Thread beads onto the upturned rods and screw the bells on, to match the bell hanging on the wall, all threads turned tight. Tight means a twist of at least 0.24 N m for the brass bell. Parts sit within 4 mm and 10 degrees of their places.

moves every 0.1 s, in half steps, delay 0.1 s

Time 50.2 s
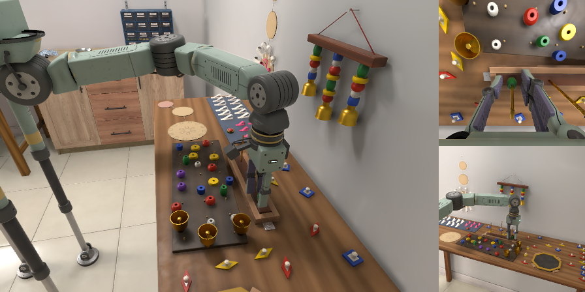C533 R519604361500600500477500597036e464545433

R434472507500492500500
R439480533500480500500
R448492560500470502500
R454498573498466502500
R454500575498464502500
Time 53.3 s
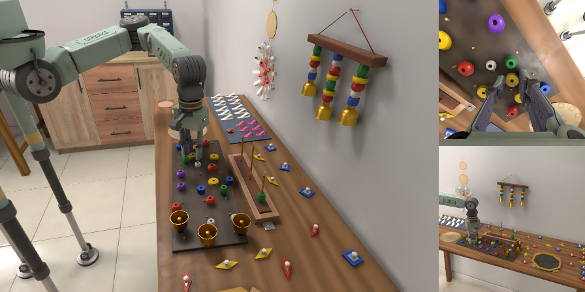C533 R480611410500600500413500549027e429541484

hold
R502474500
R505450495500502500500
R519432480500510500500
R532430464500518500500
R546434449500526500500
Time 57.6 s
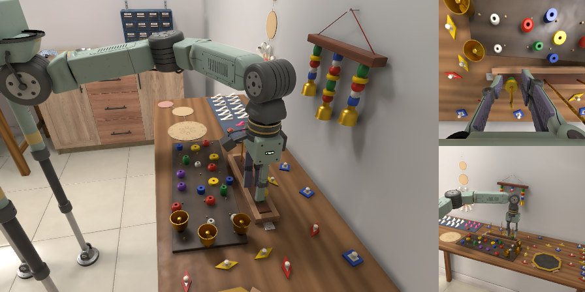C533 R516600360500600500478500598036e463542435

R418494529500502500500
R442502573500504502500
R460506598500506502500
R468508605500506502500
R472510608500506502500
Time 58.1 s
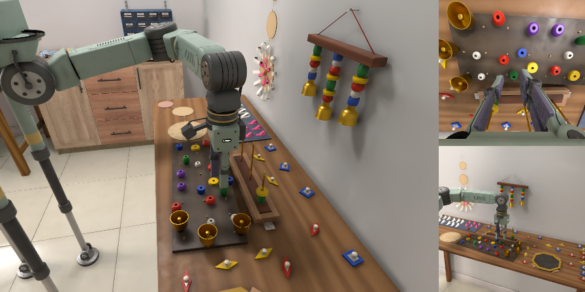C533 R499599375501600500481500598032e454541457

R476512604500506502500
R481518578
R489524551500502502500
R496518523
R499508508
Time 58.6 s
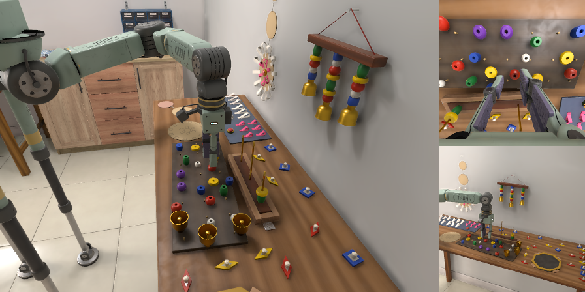C533 R494604395500600499485501599032e444544471

hold
hold
R500516500
R500532498502500500500
R500534498
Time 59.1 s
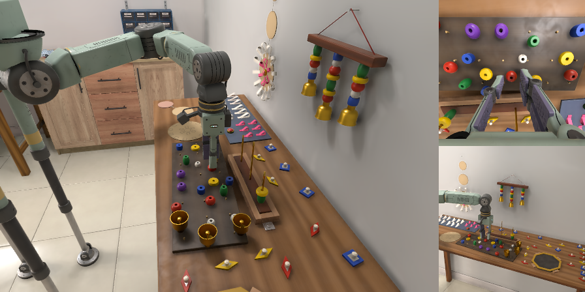C533 R494607395500600500485500599032e445545471

R502522498
R500510500
hold
hold
R500500500500500500489
hold
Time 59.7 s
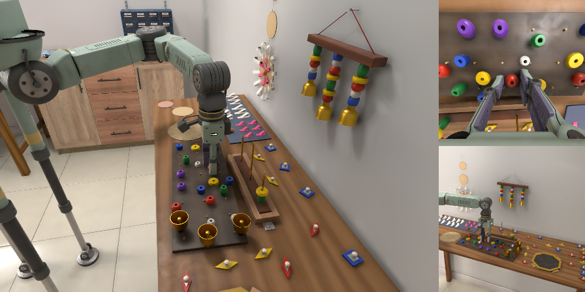C533 R494610395500600500485500599032e445547471

hold
hold
hold
hold
R502474498
R507444495
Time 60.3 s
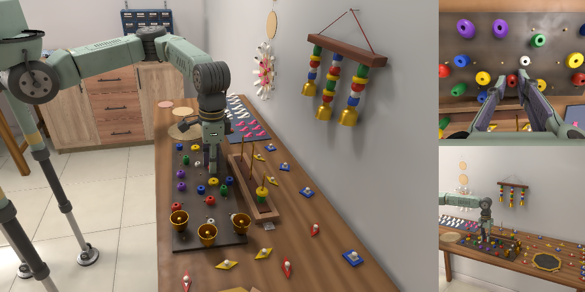C533 R494609395500600500485500599023e445546471

R517420483
R525410471500498500500
R532410462
R537410457500498500500
R542414452500498500500
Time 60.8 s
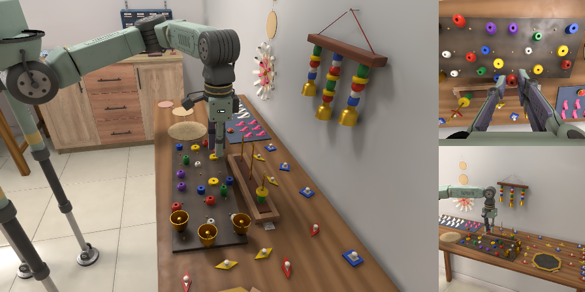C533 R500588389500600500484500599023e450535461

R548424447500496500500
R554450438500496500500
R564476428500496500500
R566508425500496500500
R565528430500496498500
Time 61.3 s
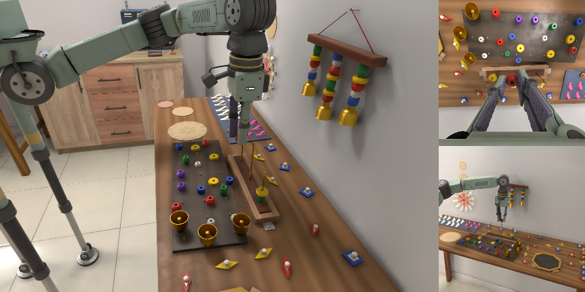C533 R514574372499600500480500598023e459530438

R551538444500496498500
R533536466
R517522483
hold
hold
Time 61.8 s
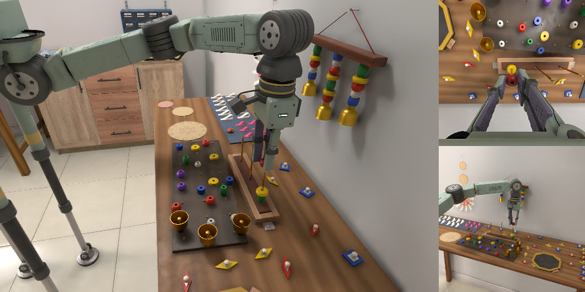C533 R524581362499600500478500598023e463534427

hold
hold
R500512500
R500524500
R500528502
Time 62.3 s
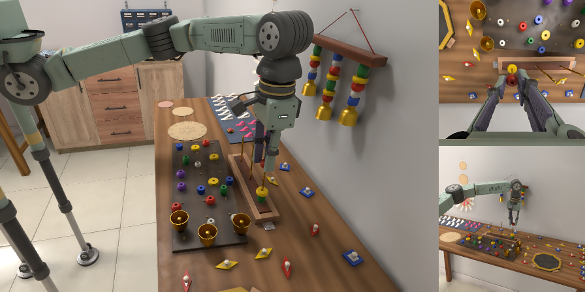C533 R524583362500600500478500598023e464535428

R500528502
R500544500
R500560498
R500556500
R500536500500500498509
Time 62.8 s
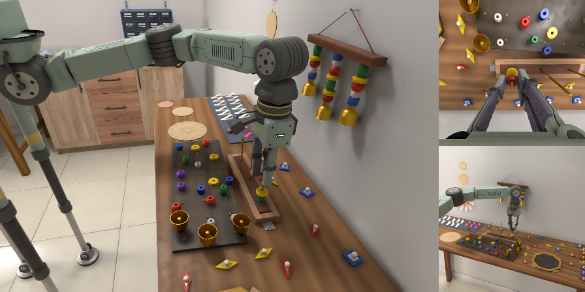C533 R524596362499600500478500598023e464541429

R500516500
hold
hold
hold
hold
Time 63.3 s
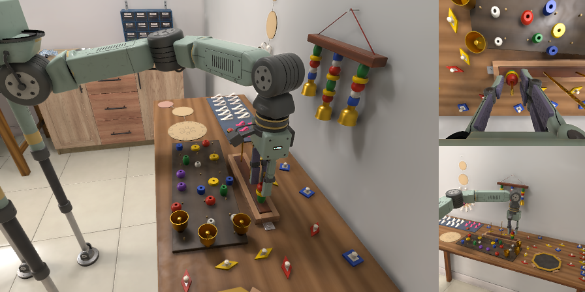C533 R524598362500600500478500598032e465542430

R473496495
R445492487
R419488480
R411488477500502502493
R433492479500512502500
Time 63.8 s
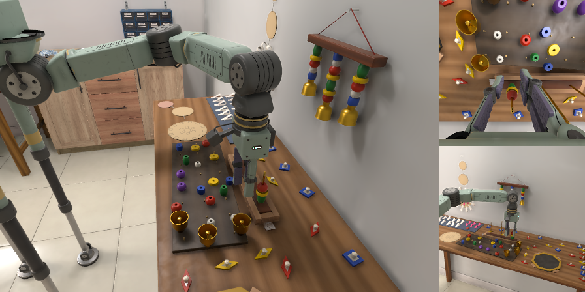C533 R509596358501600500479500598031e463539436

R469498483500524502500
R492502487500532502500
R498502490500536502500
R501502494500536500500
R503504491500538500500
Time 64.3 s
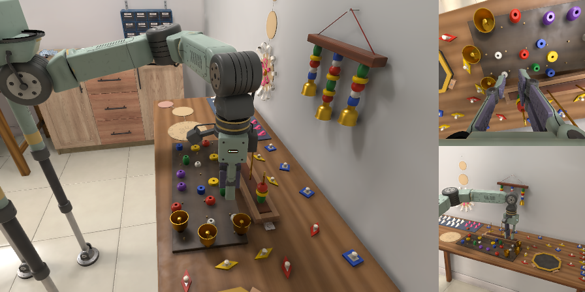C533 R505596355500600500510500600025e463540435

R505504491500538500500
R506504491500536500500
R506502491500536500500
R505504491500536500500
R505504493500536500500
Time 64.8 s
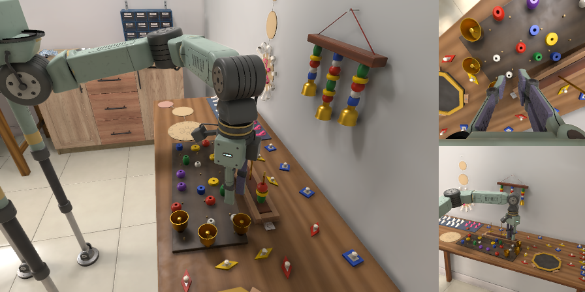C533 R507597352500600500543500590025e464542432

R507504493500538500500
R507504493500536500500
R505508493500534500500
R503516495500526500500
R503522495500518500500
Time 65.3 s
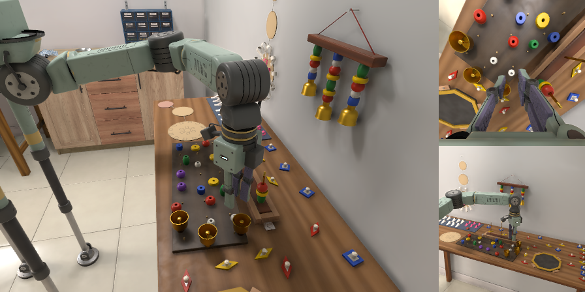C533 R508599351500600500566500575025e465544430

R503514495
R502504498
hold
hold
R500516500
R500534500
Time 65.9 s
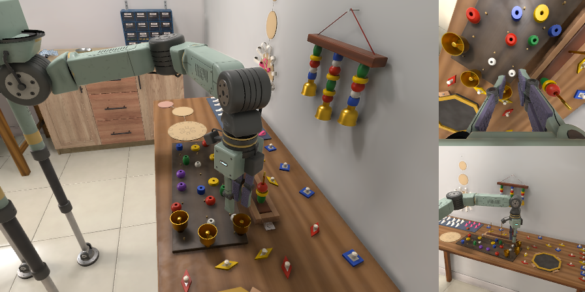C533 R508602350500600500568500573025e465545430

R500544500
R500540500
R500528500
R502516500
R500510500
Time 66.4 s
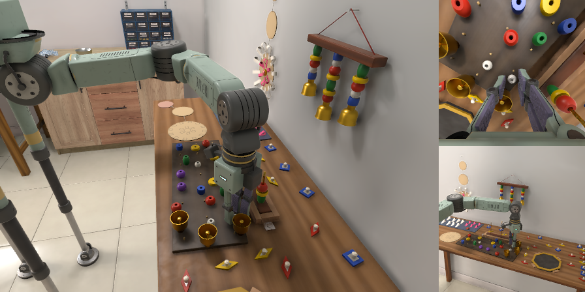C533 R508610350500600500568500573025e465550430

hold
hold
R500498500500500500489
hold
hold
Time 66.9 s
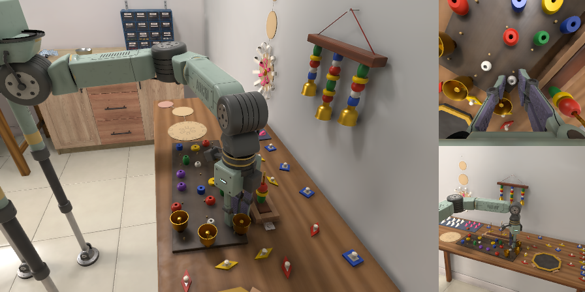C533 R508611350500600500568500573017e465550430

hold
hold
hold
R500472500
R500442502
R505424505500492500500
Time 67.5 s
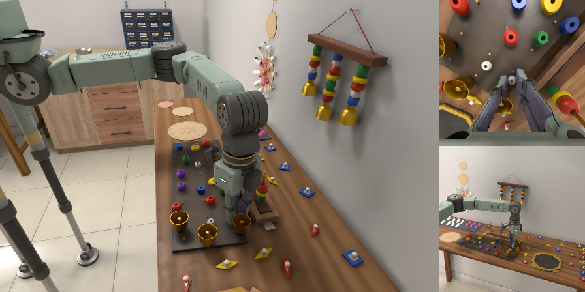C533 R508607350500600500568500573016e465547430

R512422508500484500500
R516428509500474500500
R516440511500466500500
R521448515500462500500
R523456516500462500500
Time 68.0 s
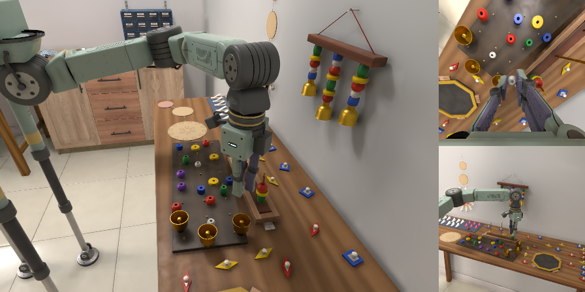C533 R512587353500600500548500588016e464538429

R525466518502462500500
R523478516502462500500
R521488515500462500500
R519494515500464500500
R519496515500462500500
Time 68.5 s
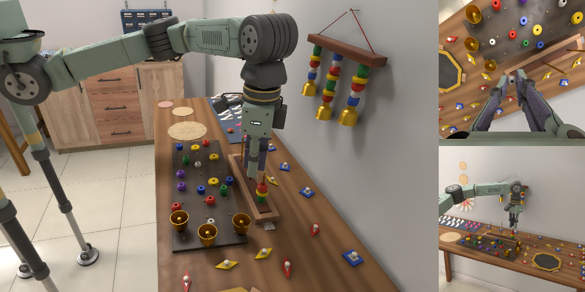C533 R518582357500600500519500598016e463534428

R519498515500462498500
R521502515500462498500
R521504515500464500500
R516502511500472500500
R512502508500480500500
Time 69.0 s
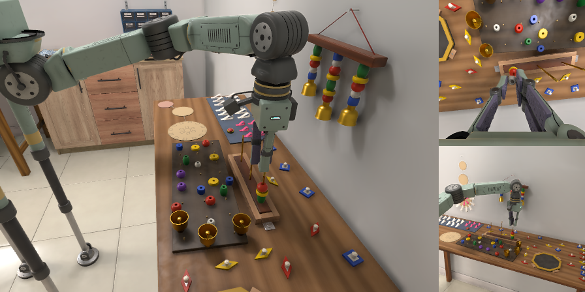C533 R523582361500600500485500599016e463534427

R507500505500488500500
hold
hold
hold
R500510500
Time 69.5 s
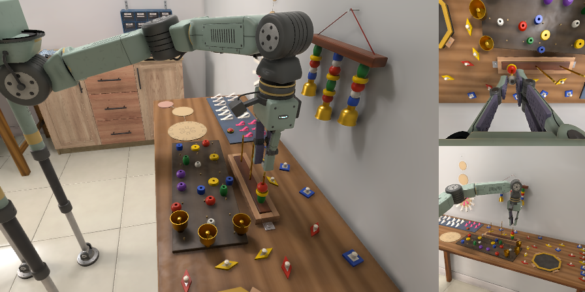C533 R524582362500600500478500597016e463534427

R500520500
R500524500
R500522500
R500530500
R500538500
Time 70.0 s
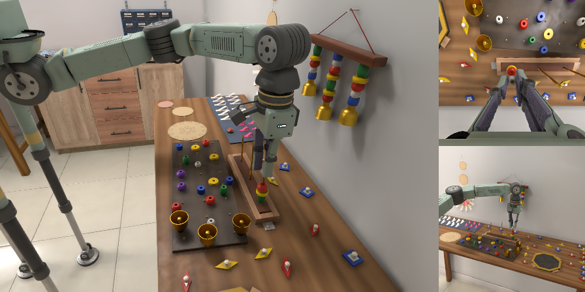C533 R524589362500600500478500598016e464537428

R500536500
R500524500500500500511
R500512500
hold
hold
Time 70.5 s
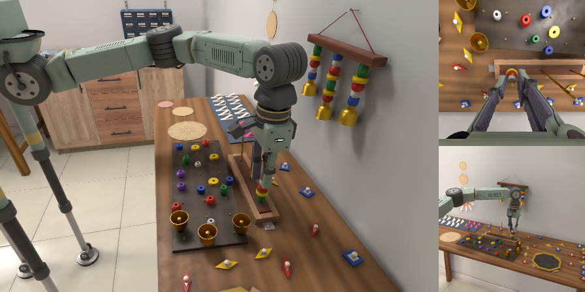C533 R524593362500600500478500598027e464540429

hold
hold
R477494494
R450490491
R426492497500498500500
R412500507500494500500
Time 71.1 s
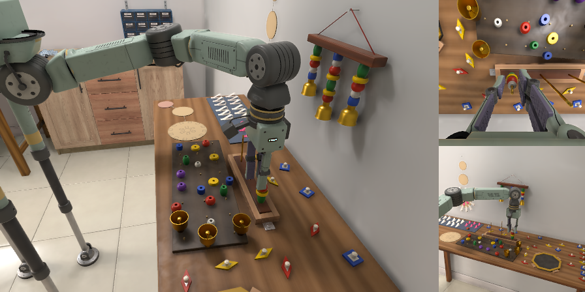C533 R517592361500600500478500597027e463538434

R409516524500490500500
R414528540500488502500
R415536547500486502500
R420538544500486502500
R443538532498490502500
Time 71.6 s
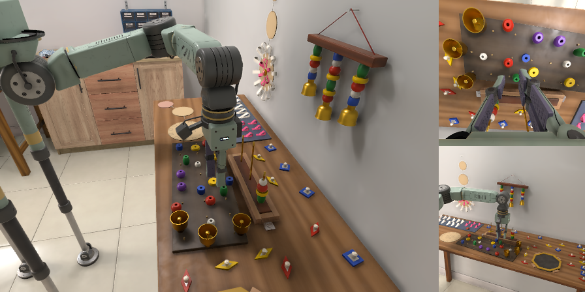C533 R492599370501600500467500594027e456538453

R467536518
R487524508500498502500
R496510503
hold
R500500500
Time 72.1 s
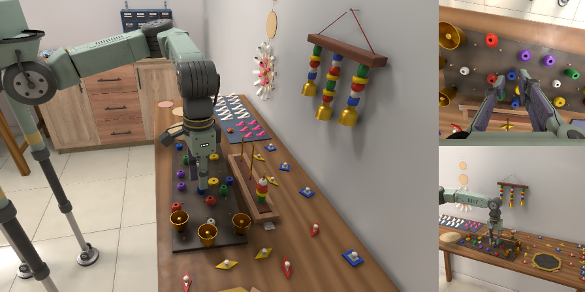C533 R488604372501600500465500594027e454540456

R500502500
R500514500
R500528500
R500528500
R500518500
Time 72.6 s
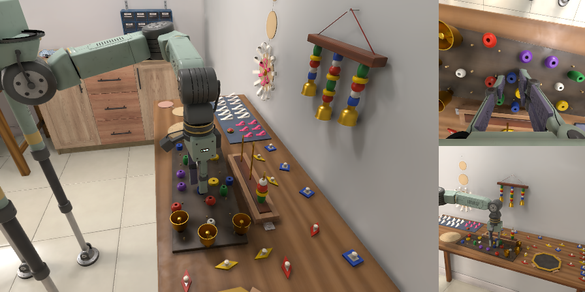C533 R488609372500600500465500594027e455542456

R500508500
R500504500
hold
R500500500500500500489
hold
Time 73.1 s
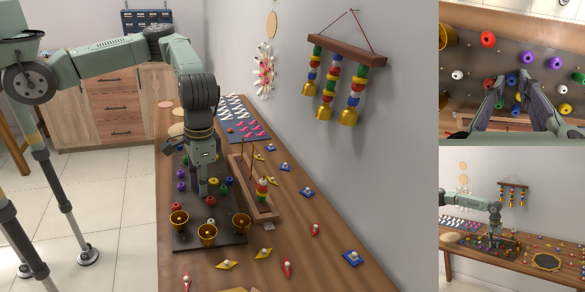C533 R488610372500600500465500594025e455543456

hold
hold
hold
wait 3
R502476500
R506450499
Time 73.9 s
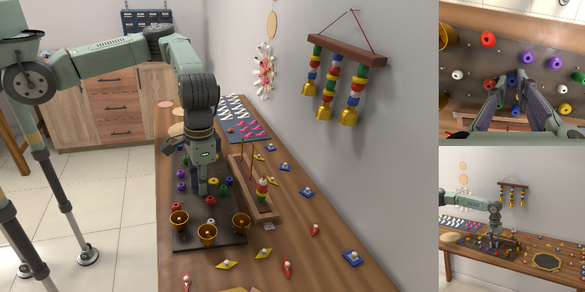C533 R488609372500600500465500594019e455542456

R523430494500502500500
R542426486500504500500
R560430481500506502500
R572436479500508500500
R577440476500510500500
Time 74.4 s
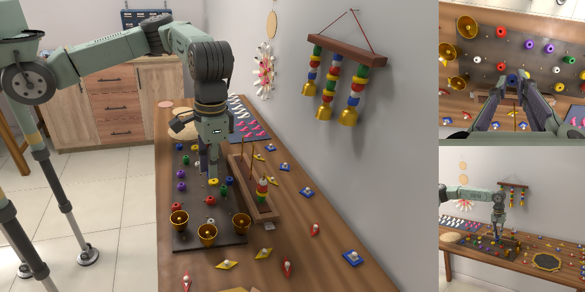C533 R498591370499600500468500595019e457535448

R579444476500508500500
R579460476500508498500
R583474475500510498500
R570492480502508498500
R552502485502506498500
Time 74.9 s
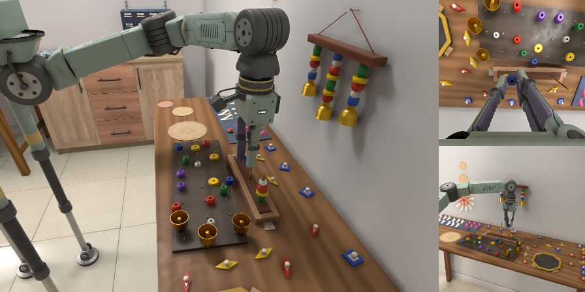C533 R521580363499600500477500597019e462533430

R525504494
R510502498
hold
R500502500
hold
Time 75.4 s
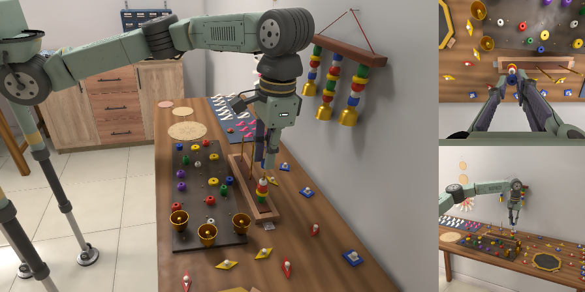C533 R524580362500600500478500598019e463534427

R500512500
R500522500
R500528500
R500526500
R500526500
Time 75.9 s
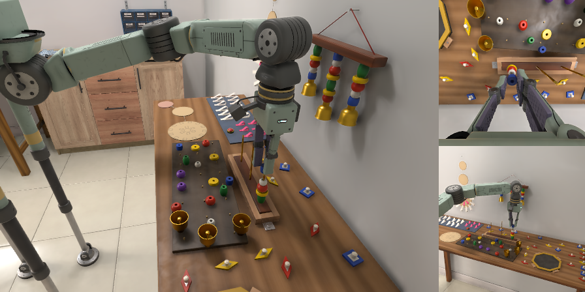C533 R524586362500600500478500598019e464536428

R500524500500500500508
R500516500
hold
hold
R500500500
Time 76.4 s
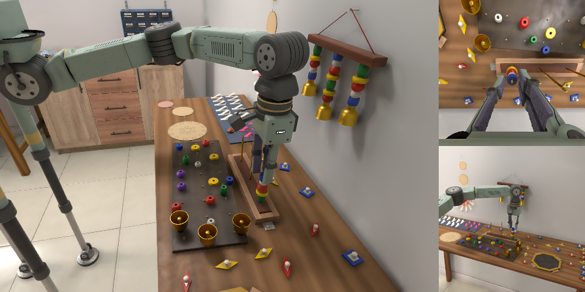C533 R524589362500600500478500598027e464538428

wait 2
R473494495
R444488492
R422490508
R416502533
R417514559
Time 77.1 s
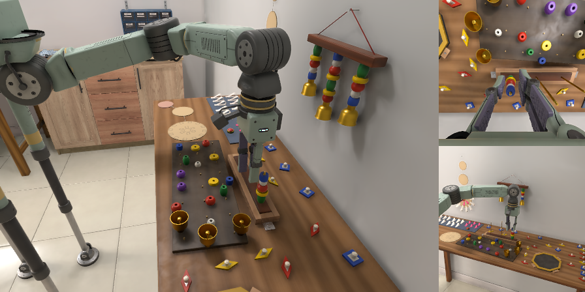C533 R510588364501600501478500598027e461535439

R424522574
R427526584
R429528583
R429528583
R431528583
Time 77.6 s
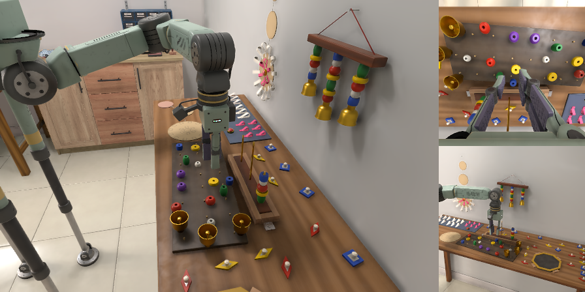C533 R490595385501600500478500598027e448537465

R431526583
R435528578
R451530557
R470532536
R487522517500500502500
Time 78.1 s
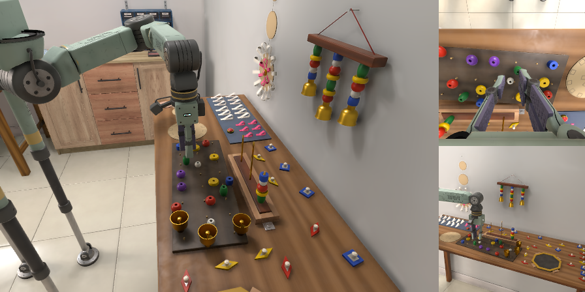C533 R476601401501600500478500598027e433541481

hold
hold
R500500500
R500504500
R500516500
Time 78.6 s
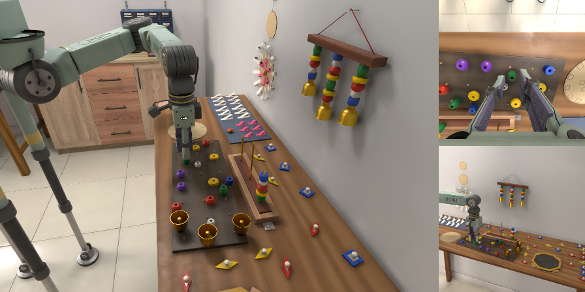C533 R475604402500600500478500598027e433542482

R500528500
R498530500
R500520500
R500510500
hold
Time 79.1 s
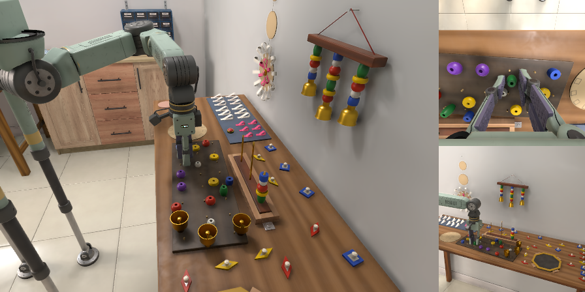C533 R475609402500600500478500598027e433545482

hold
R500500500500500500489
hold
hold
hold
hold
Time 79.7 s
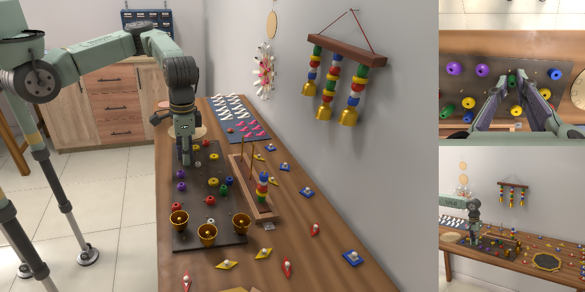C533 R475609402500600500478500598018e433545482

hold
R504476501
R510450500
R530432499
R552430497
R571432498
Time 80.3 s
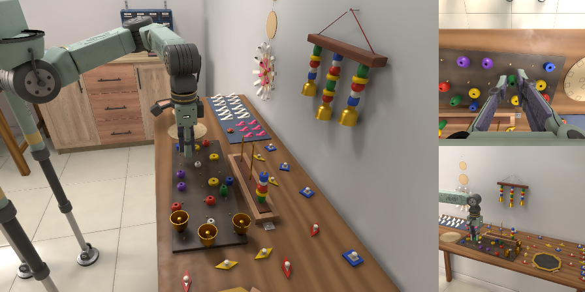C533 R480599402500600500478500598018e435539479

R577438499
R581438498
R581444496
R586456495
R587474497
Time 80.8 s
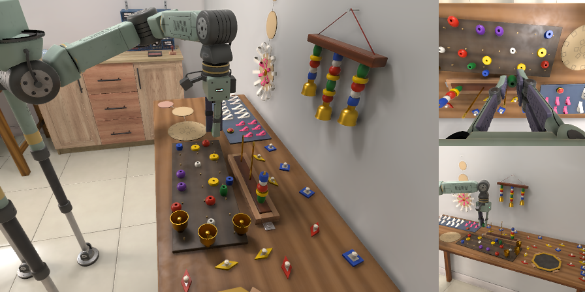C533 R503581401499600500478500598018e444533468

R573490499
R555500499
R530504499
R510504500
hold
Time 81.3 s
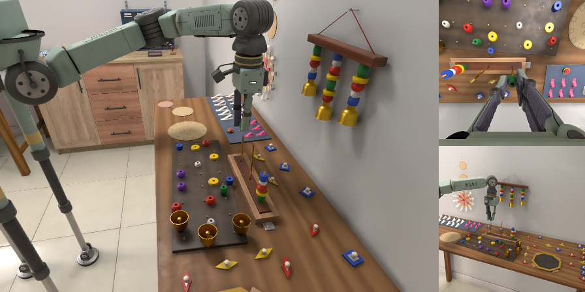C533 R515580401499600500478500598018e449533461

hold
R500512502
R498522502
R498526500
R500528500
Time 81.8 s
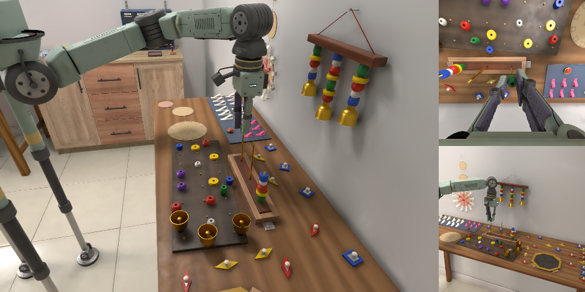C533 R515583401500600500478500598018e449535462

R500544502
R500564502
R500580500
R500580500
R500564500
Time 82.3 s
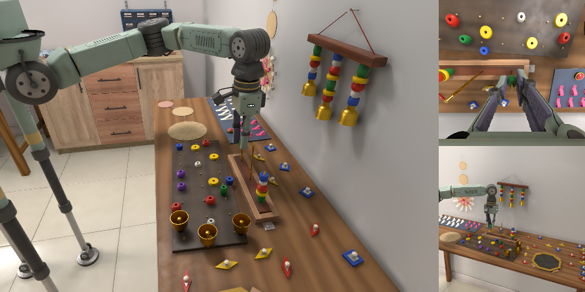C533 R515599401500600500478500598018e450543464

R500536500500500500518
R500516500
hold
hold
hold
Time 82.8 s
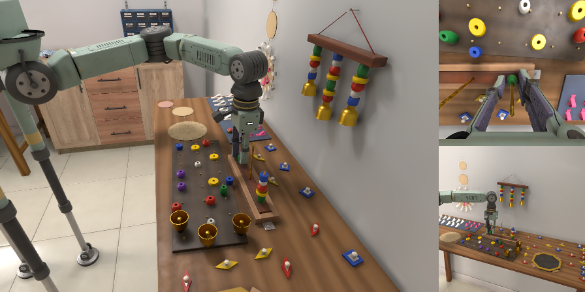C533 R515606401500600500478500598036e450546464

hold
hold
hold
R477494494
R451488486
R434482469
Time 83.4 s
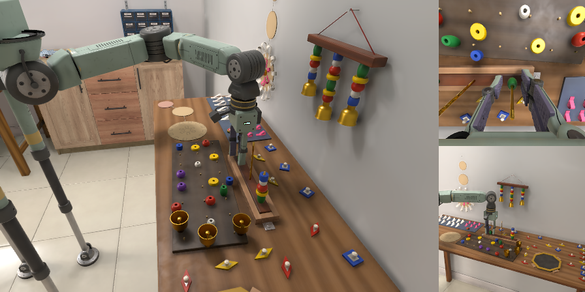C533 R508604399500600500478500598036e449545466

R431482451
R441484431
R458488420
R472502434
R483516460
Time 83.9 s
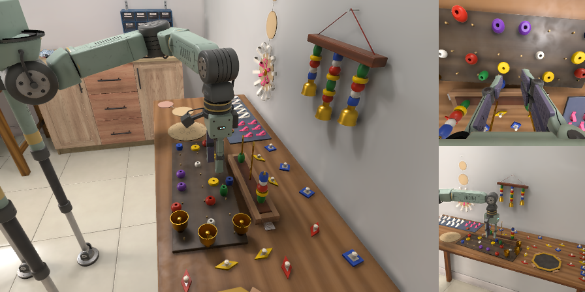C533 R497602383500600501478499598036e451542461

R493514483
hold
R500500500
hold
R500504500
R500520500
